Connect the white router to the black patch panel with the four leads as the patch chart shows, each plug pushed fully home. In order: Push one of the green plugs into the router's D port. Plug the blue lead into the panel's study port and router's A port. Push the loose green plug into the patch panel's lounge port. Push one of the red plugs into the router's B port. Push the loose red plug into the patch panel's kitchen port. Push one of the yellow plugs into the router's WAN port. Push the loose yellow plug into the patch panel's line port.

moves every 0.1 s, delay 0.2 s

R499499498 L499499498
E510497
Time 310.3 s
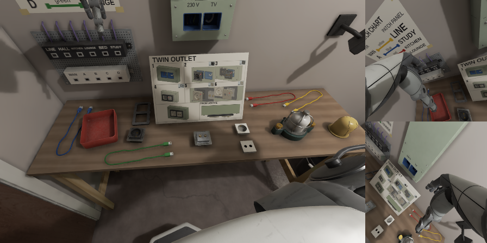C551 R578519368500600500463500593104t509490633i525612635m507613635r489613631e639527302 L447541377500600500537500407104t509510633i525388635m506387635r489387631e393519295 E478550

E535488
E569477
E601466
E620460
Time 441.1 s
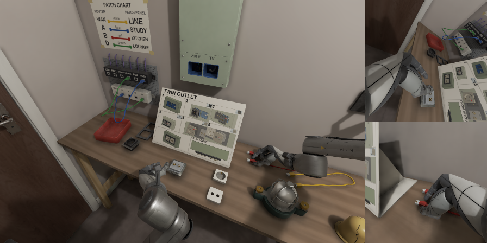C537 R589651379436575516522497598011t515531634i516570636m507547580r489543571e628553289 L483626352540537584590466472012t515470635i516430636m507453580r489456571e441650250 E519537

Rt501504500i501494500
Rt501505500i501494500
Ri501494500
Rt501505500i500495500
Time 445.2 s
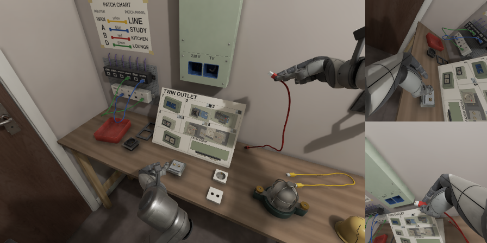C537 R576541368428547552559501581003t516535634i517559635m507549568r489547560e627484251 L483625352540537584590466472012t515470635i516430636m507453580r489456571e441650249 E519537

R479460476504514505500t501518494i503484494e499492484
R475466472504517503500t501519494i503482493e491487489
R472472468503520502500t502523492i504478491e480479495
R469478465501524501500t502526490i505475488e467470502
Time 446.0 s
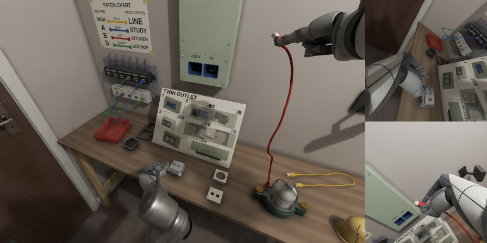C537 R559515347459536584590502543003t516535634i518559635m507549568r489547560e616471240 L483626352540537584590466472012t515470635i516430636m507453580r489456571e441650250 E519537

R487497484500512500500t504535484e473488510
R493499490500507500500t503535484e486495508
Rt503535484
Rt503532486i506469483
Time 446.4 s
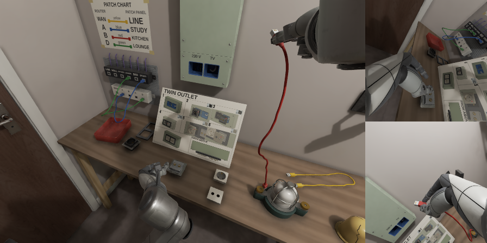C537 R553513338479535591598502522002t516536634i518559635m507549568r489547560e600461243 L483626352540537584590466472012t515470635i516430636m507453580r489456571e442650250 E519537

Rt501525491i504476489m500500499
Rt500516495i502484494
Rt500516494
Rt500517494i503483493
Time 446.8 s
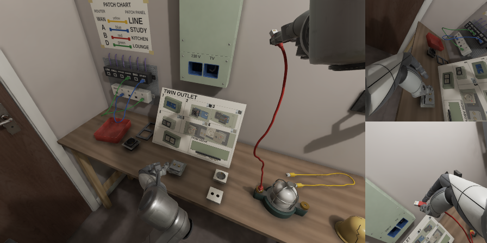C537 R552513338480535591598501521003t516536634i518559636m507549567r489547560e598461244 L483626352540537584590466472012t515470635i516430636m507453580r489456571e441650250 E519537

Rt500516495
Rt500516495m500500501
Rt500517495
Rt500518494
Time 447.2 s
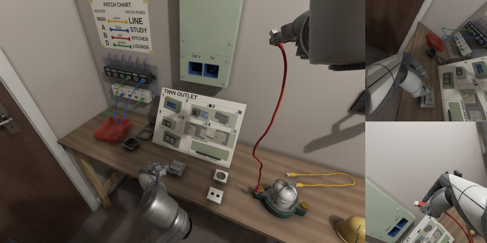C537 R552513338480535591598501521003t516535634i518559636m507549567r489547560e598461244 L483626352540537584590466472012t515470635i516430636m507453580r489456571e441650250 E519537

Rt500518494
Rt500518494
Rt500517494
Rt500517494
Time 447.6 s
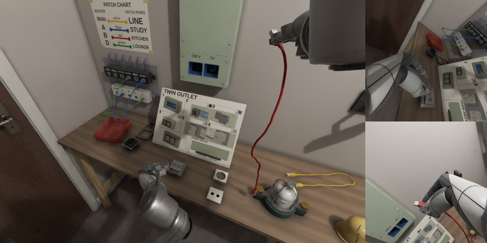C537 R552513338480535591598501521003t516535634i518559636m507549568r489547560e598461244 L483626352540537584590466472012t515470635i516430636m507453580r489456571e441650250 E519537

Rt500517494
Rt500517495
Rt500517495
Rt500517495
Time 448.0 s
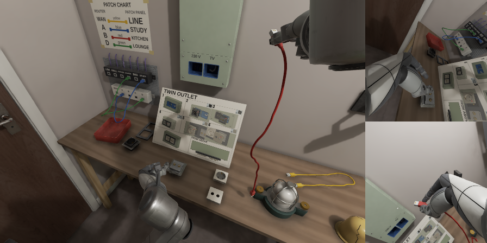C537 R552513338480535591598501521003t516535634i518559636m507549568r489547560e598461244 L483626352540537584590466472012t515470635i516430636m507453580r489456571e441650250 E519537

Rt500518494
Rt501518494
Rt501518494
Rt501518494
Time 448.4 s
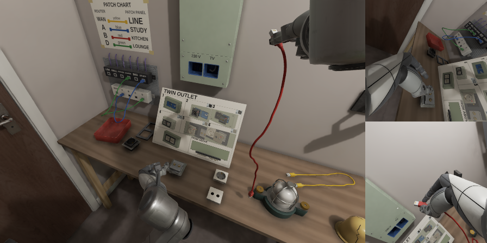C537 R552513338480535591598501521003t516535634i518559636m507549568r489547560e598461244 L483626352540537584590466472012t515470635i516430636m507453580r489456571e441650250 E519537

Rt501518495
Rt501518495
Rt501518494
Rt501518494
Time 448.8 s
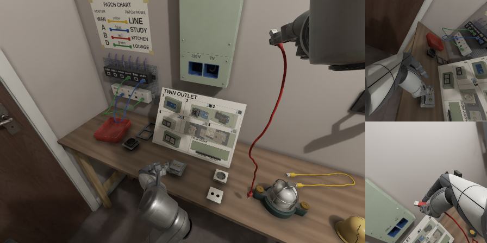C537 R552513338480535591598501521003t516535634i518559636m507549568r489547560e598461244 L483626352540537584590466472012t515470635i516430636m507453580r489456571e441650250 E519537

Rt501518494
Rt501517494
Rt501517494
Rt501517494
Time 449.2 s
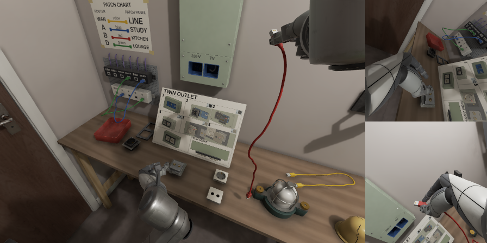C537 R552513338480535591598501521003t516535634i518559636m507549568r489547560e598461244 L483626352540537584590466472012t515470635i516430636m507453580r489456571e441650250 E519537

Rt501517494
Rt501517494
Rt501517495
Rt501517495
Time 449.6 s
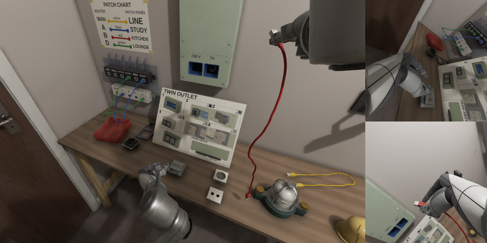C537 R552513338480535591598501521003t516535634i518559636m507549568r489547560e598461244 L483626352540537584590466472012t515470635i516430636m507453580r489456571e441650250 E519537

Rt501517495
Rt501518495
Rt501518494
Rt501518494
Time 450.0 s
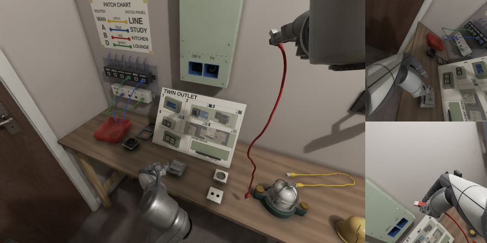C537 R552513338480535591598501521003t516535634i518559636m507549568r489547560e598461244 L483626352540537584590466472012t515470635i516430636m507453580r489456571e441650250 E519537

Rt501517494
Rt501517494
Rt501517494
Rt501517495
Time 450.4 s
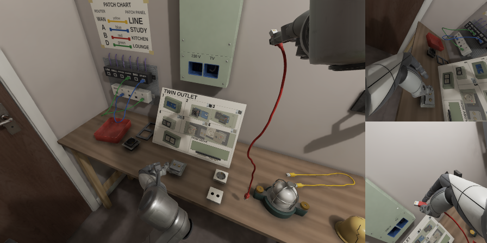C537 R552513338480535591598501521003t516535634i518559636m507549568r489547560e598461244 L483626352540537584590466472012t515470635i516430636m507453580r489456571e441650250 E519537

Rt501517495
Rt501517495
Rt501518494 B499506503
Rt501518494 B497518510
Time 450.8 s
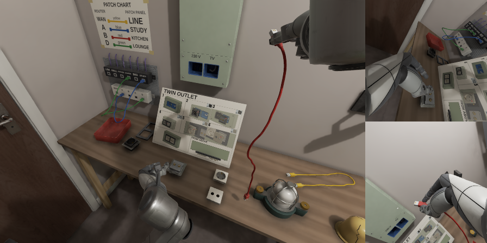C537 R552513338480535591598501521003t516535634i518559636m507549568r489547560e598461244 L483626352540537584590466472012t515470635i516430636m507453580r489456571e441650250 E519537

Rt501518494 B494534518
Rt501518494 B491547525
Rt501517494 B489555528
Rt501517494 B489555529
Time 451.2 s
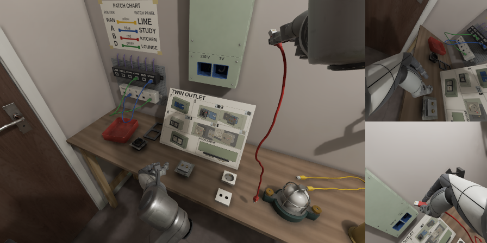C537 R551513338479535591598502521003t516535634i518559636m507549568r489547560e598461243 L481625352540537584590466472012t515470635i516430636m507453580r489456571e442650250 E519537

Rt501517495 B490549526
Rt501517495 B493537520
Rt501517495 B496521511
Rt501518495i502484494 B500511506
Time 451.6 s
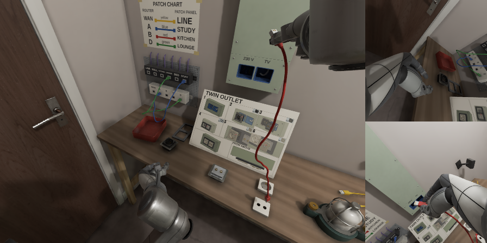C537 R552513338480536591598501521003t516535634i518559636m507549568r489547560e602461243 L483626351540537584590465472012t515470635i516430636m507453580r489456571e445650249 E519537

Rt501518494 B505514508
Rt501518494 B512527515
Rt501517495i503483493 B517541522
Rt501516495 B520552527
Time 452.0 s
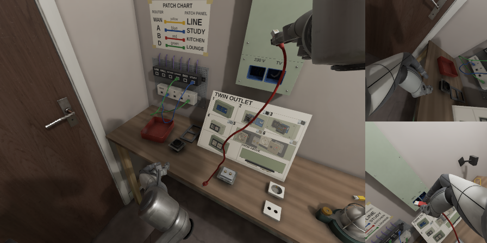C537 R552513338480535592598502521003t516535634i517560636m507549568r489547560e598461244 L482625352540537584590466472012t515470635i516430636m507453580r489456571e441650251 E519537

Rt501516495 B521557530
Rt501517494 B521555529
Rt501517494 B518548526
Rt501517494 B514536520
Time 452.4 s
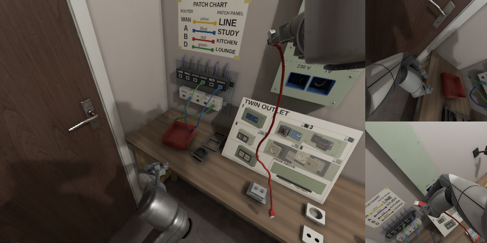C538 R552513338480536591598501521003t516535634i517559636m507549568r489547560e601460241 L483626352540537584590465472012t515470635i516430636m507453580r489456571e445650247 E519537

Rt501517494 B509522513
Rt501517495
Rt501517495
Rt501517495
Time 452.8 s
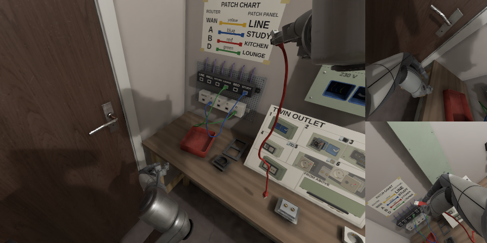C538 R553513338480536591598501521003t516535634i517559636m507549568r489547560e601461242 L484626351540537584590465472012t515470635i516430636m507453580r489456571e443650248 E519537

Rt501518494
Rt501518494
Rt501518494
Rt501518494
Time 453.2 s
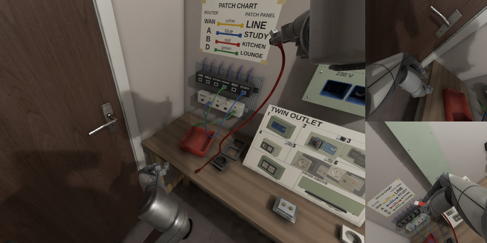C537 R552513338480535591598502521003t516535634i518559636m507549568r489547560e598461245 L482625352540537584590466472012t515470635i516430636m507453580r489456571e441650250 E519537

Rt501518494
Rt501518494
Rt501517494
Rt501517494
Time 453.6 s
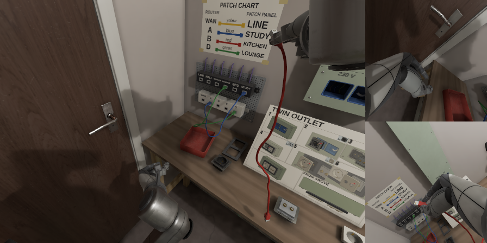C537 R552513338480535591598501521003t516535634i517559636m507549568r489547560e598461244 L483626352540537584590466472012t515470635i516430636m507453580r489456571e441650250 E519537

Rt501517495
Rt501517495
Rt501517495
Rt501518494
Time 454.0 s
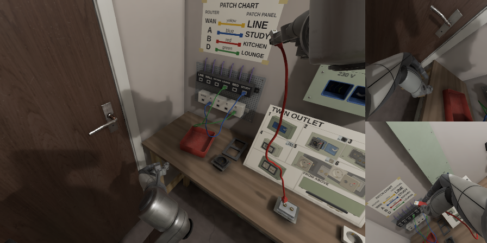C537 R552513338480535591598501521003t516535634i518559636m507549568r489547560e599461244 L483626352540537584590466472012t515470635i516430636m507453580r489456571e441650250 E519537

Rt501518494
Rt501518494
Rt501518494
Rt501517494
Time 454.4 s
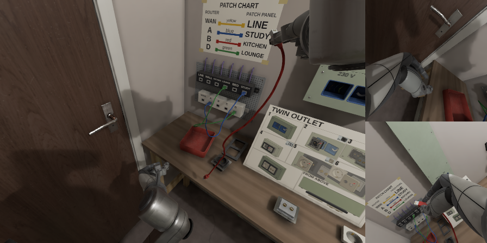C537 R552513338480535591598501521003t516535634i518559636m507549568r489547560e598461244 L483626352540537584590466472012t515470635i516430636m507453580r489456571e441650250 E519537

Rt501517494
Rt501517495
Rt500517495
Rt500517495
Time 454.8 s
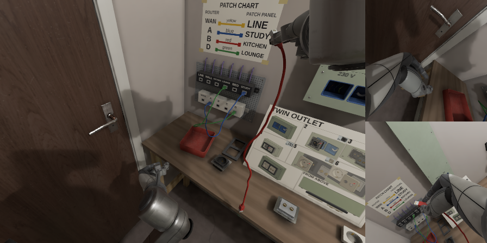C537 R552513338480535591598501521003t516535634i518559636m507549568r489547560e598461244 L483626352540537584590466472012t515470635i516430636m507453580r489456571e441650250 E519537

Rt500518494
Rt500518494
Rt500518494
Rt500518494
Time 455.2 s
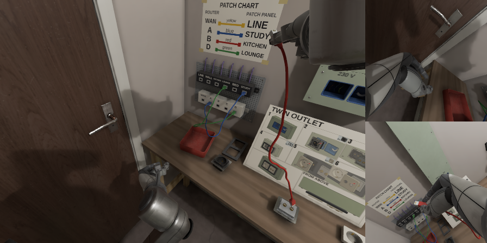C537 R552513338480535591598501521003t516535634i518559636m507549568r489547560e598461244 L483626352540537584590466472012t515470635i516430636m507453580r489456571e441650250 E519537

Rt500517494
Rt500517494
Rt500517495
Rt500517495
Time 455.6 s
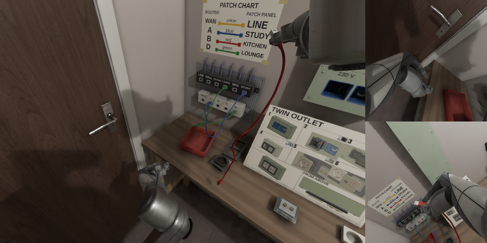C537 R552513338480535591598501521003t516535634i518559636m507549568r489547560e598461244 L483626352540537584590466472012t515470635i516430636m507453580r489456571e441650250 E519537

Rt500517495
Rt500518494
Rt500518494
Rt500518494
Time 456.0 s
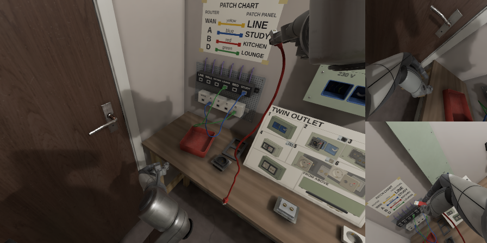C537 R552513338480535591598501521003t516535634i518559636m507549568r489547560e598461244 L483626352540537584590466472012t515470635i516430636m507453580r489456571e441650250 E519537

Rt500518494
Rt500518494
Rt500517494
Rt500517494
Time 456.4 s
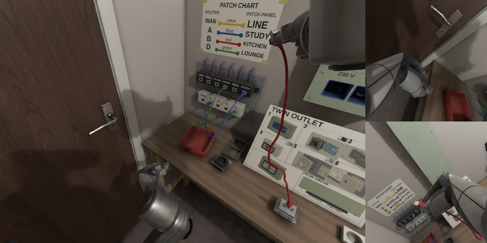C537 R552513338480535591598501521003t516535634i518559636m507549568r489547560e598461244 L483626352540537584590466472012t515470635i516430636m507453580r489456571e441650250 E519537

Rt500517494
Rt500517495
Rt500517495
Rt500517495
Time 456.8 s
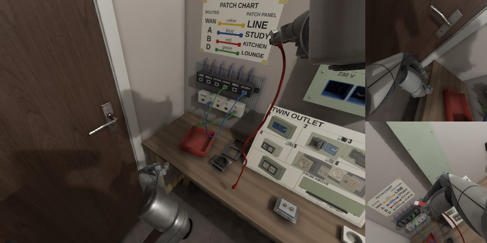C537 R552513338480535591598501521003t516535634i518559636m507549568r489547560e598461244 L483626352540537584590466472012t515470635i516430636m507453580r489456571e441650250 E519537

Rt500518495
Rt500518494
Rt500518494
Rt500518494
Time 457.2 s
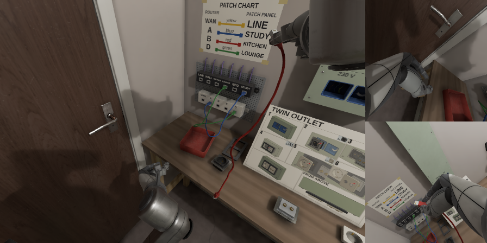C537 R552513338480535591598501521003t516535634i518559636m507549568r489547560e598461244 L483626352540537584590466472012t515470635i516430636m507453580r489456571e441650250 E519537

Rt500517494
Rt500517494
Rt500517494
Rt500517494
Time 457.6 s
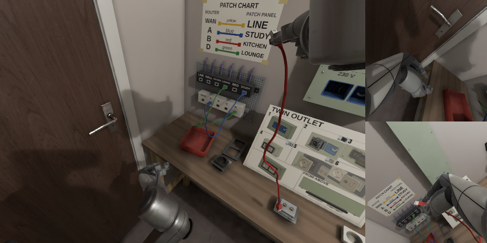C537 R552513338480535591598501521003t516535634i518559636m507549568r489547560e598461244 L483626352540537584590466472012t515470635i516430636m507453580r489456571e441650250 E519537

Rt500517495
Rt500517495
Rt499517495
Rt500518494
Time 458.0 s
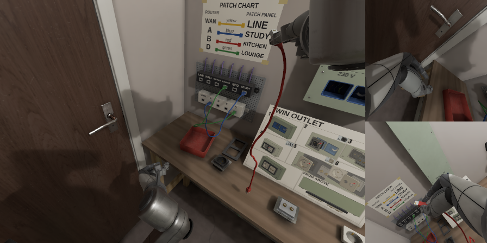C537 R552513338480535591598501521003t516535634i518559636m507549568r489547560e598461244 L483626352540537584590466472012t515470635i516430636m507453580r489456571e441650250 E519537

Rt500518494
Rt499518494
Rt499517494
Rt499517494
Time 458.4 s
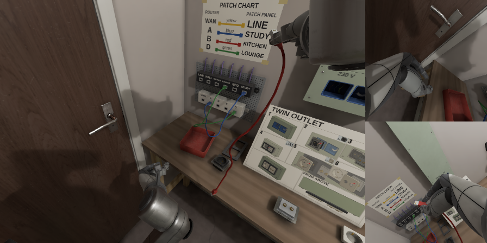C537 R552513338480535591598501521003t516535634i518559636m507549568r489547560e598461244 L483626352540537584590466472012t515470635i516430636m507453580r489456571e441650250 E519537

Rt499517494
Rt499517495
Rt499517495
Rt499517495
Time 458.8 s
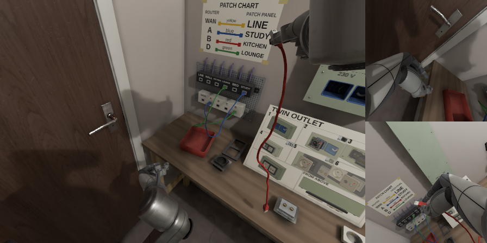C537 R552513338480535591598501521003t516535634i518559636m507549568r489547560e598461244 L483626352540537584590466472012t515470635i516430636m507453580r489456571e441650250 E519537

Rt499518494
Rt499518494
Rt499518494
Rt499517494
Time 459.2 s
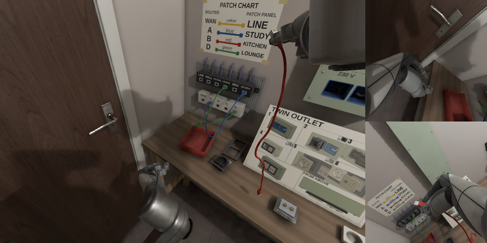C537 R552513338480535591598501521003t516535634i518559636m507549568r489547560e598461244 L483626352540537584590466472012t515470635i516430636m507453580r489456571e441650250 E519537

Rt499517494
Rt499517494
Rt499517495
Rt499517495
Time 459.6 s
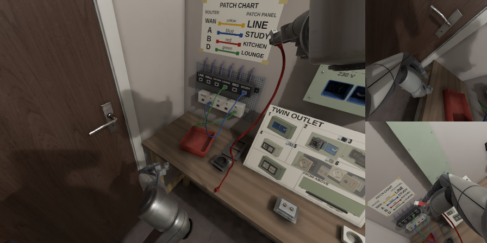C537 R552513338480535591598501521003t516535634i518559636m507549568r489547560e598461244 L483626352540537584590466472012t515470635i516430636m507453580r489456571e441650250 E519537

Rt499517495
Rt499518494
Rt499518494
Rt499518494
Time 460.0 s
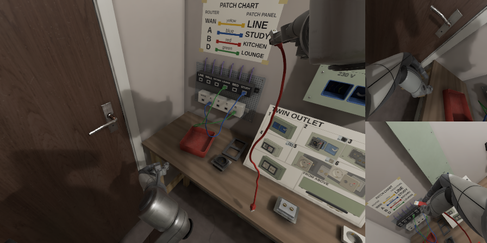C537 R552513338480535591598501521004t516535634i518559635m507549568r489547560e598461244 L483626352540537584590466472012t515470635i516430636m507453580r489456571e441650250 E519537

Rt499517494
Rt499517494
Rt499517494
Rt499517495
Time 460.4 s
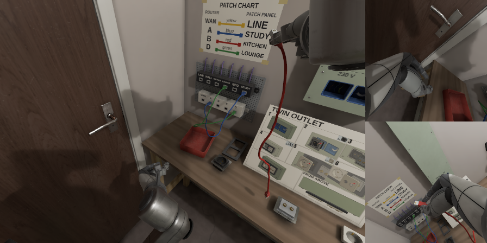C537 R552513338480535591598501521003t516535634i518559636m507549568r489547560e598461244 L483626352540537584590466472012t515470635i516430636m507453580r489456571e441650250 E519537

Rt499517495
Rt499517495
Rt499518494
Rt499518494
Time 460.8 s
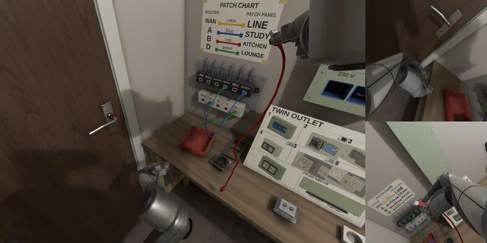C537 R552513338480535591598501521004t516535634i518559635m507549568r489547560e598461244 L483626352540537584590466472012t515470635i516430636m507453580r489456571e441650250 E519537

Rt499518494
Rt499517494
Rt499517494
Rt499517494
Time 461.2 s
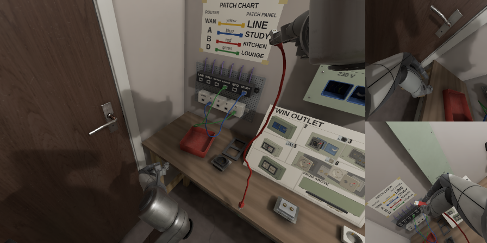C537 R552513338480535591598501521003t516535634i518559636m507549568r489547560e598461244 L483626352540537584590466472012t515470635i516430636m507453580r489456571e441650250 E519537

Rt499517495
Rt498517495
Rt498517495
Rt498518494
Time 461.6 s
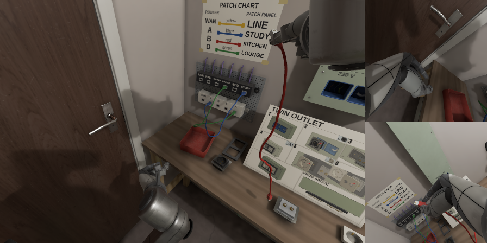C537 R552513338480535591598501521004t516535634i518559635m507549568r489547560e598461244 L483626352540537584590466472012t515470635i516430636m507453580r489456571e441650250 E519537

Rt498518494
Rt498518494
Rt498517494
Rt498517494
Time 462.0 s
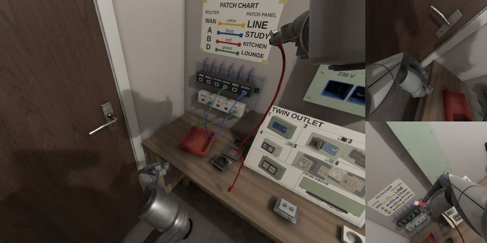C537 R552513338480535591598501521004t516535634i518559635m507549568r489547560e598461244 L483626352540537584590466472012t515470635i516430636m507453580r489456571e441650250 E519537

Rt498517494
Rt498517495
Rt498517495i503483493
Rt498517495
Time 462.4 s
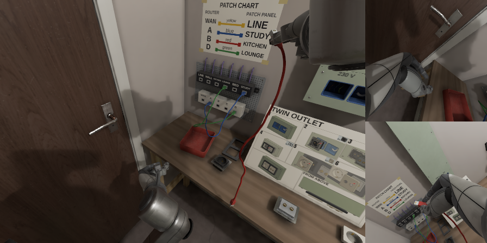C537 R552513338480535591598501521003t516535634i518559635m507549568r489547560e598461244 L483626352540537584590466472012t515470635i516430636m507453580r489456571e441650250 E519537

Rt498518494
Rt498518494
Rt498518494
Rt498518494
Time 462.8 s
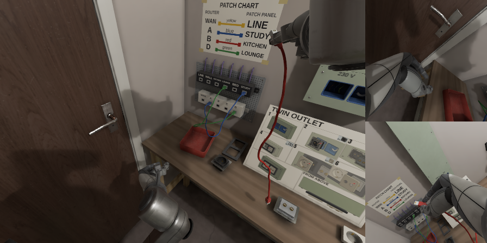C537 R552513338480535591598501521004t516534634i518559635m507549568r489547560e598461244 L483626352540537584590466472012t515470635i516430636m507453580r489456571e441650250 E519537

Rt498518494
Rt498518494
Rt498518494
Rt498518494
